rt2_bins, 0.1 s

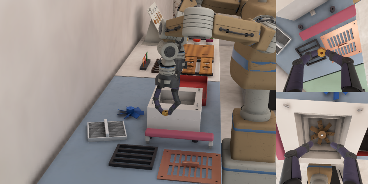R 345 -3 932, 0 0 -100, 0 -100 0, 48, tips 0 -33 146, 0 32 147. L 362 291 954, 0 0 -100, -92 39 0, 17, tips 0 16 144, 0 -17 146. Base. Camera 219 1773 1576, 16 -93 -35, -99 -17 0

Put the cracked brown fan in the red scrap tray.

0 128 128 123 128 128 128 158 128 128 128 128 128 128 128 128 128 128 128 128 251 128 128 128 128 128 128 128 128 128
